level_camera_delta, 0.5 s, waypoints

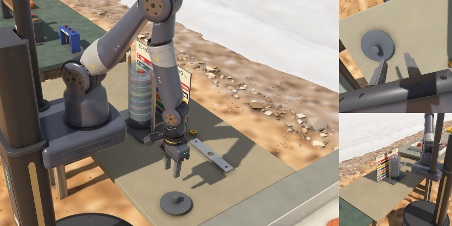R 51 869 1033, 0 100 1, -59 0 81, 40. Base. Camera 975, 3 53 85, 100 -5 0

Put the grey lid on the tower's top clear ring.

R516535443499500500500
